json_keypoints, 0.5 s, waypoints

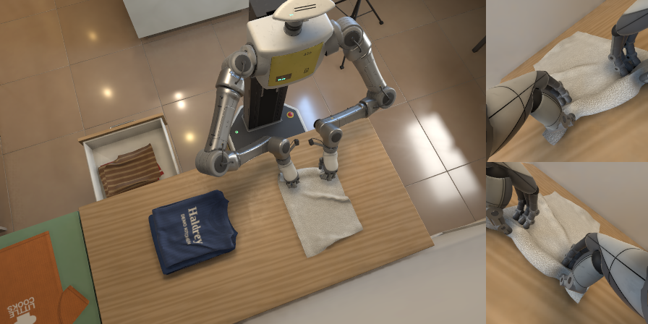R 469 -101 818, -4 8 -100, 100 9 -3, 19, tips 16 36 132, 24 70 134, 6 72 134, -12 71 132. L 490 51 817, -4 -9 -100, -100 9 3, 26, tips 16 -33 132, 24 -74 134, 6 -76 134, -11 -75 131. Base. Camera 859 -488 2459, -31 11 -94, 33 94 0
{"right": {"points": [474.0, -110.7, 937.3, 449.9, -102.3, 818.4, 488.5, -98.9, 817.2], "thumb": [16.4, 36.1, 131.9], "index": [24.2, 69.9, 134.2], "middle": [6.4, 72.4, 133.8], "ring": [-11.7, 70.7, 131.6]}, "left": {"points": [494.5, 61.1, 936.8, 467.2, 52.8, 818.1, 512.8, 48.7, 816.7], "thumb": [15.8, -32.8, 132.4], "index": [24.3, -74.1, 134.3], "middle": [6.3, -75.6, 133.8], "ring": [-11.1, -74.9, 131.1]}, "base": [0.0, 0.0, 0.000]}

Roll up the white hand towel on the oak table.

{"right": {"points": [480.5, -111.6, 933.7, 463.7, -101.7, 814.9, 483.6, -99.9, 813.9], "thumb": [16.4, 46.8, 129.6], "index": [23.9, 63.0, 133.4], "middle": [6.1, 68.4, 134.2], "ring": [-11.7, 68.1, 131.3]}, "left": {"points": [502.8, 61.4, 933.3, 482.4, 52.3, 814.6, 509.4, 50.0, 813.2], "thumb": [16.2, -45.1, 129.7], "index": [23.9, -65.1, 133.1], "middle": [6.4, -69.8, 133.6], "ring": [-11.0, -69.4, 131.0]}}
